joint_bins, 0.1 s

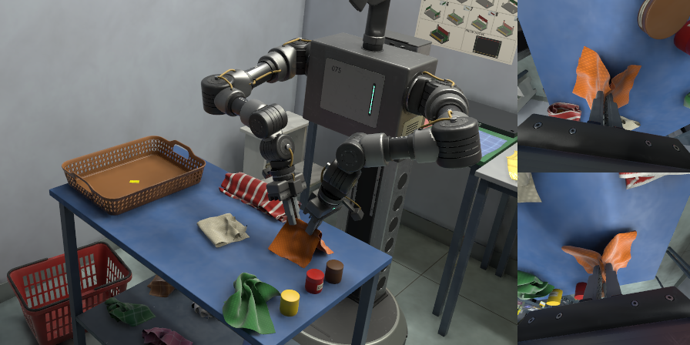R joints 82 4 -88 93 -67 -7 86, 475 94 81, 0 41 -91, -100 0 0, 9. L joints 99 36 -113 114 -51 4 -103, 475 155 80, 0 -34 -94, 100 0 0, 4. Torso joints 704. Base. Camera 1591 918 947, -67 -58 -47, -68 73 7

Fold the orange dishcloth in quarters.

128 127 128 128 128 128 128 12 128 128 128 128 128 128 128 0 128 128 128 128
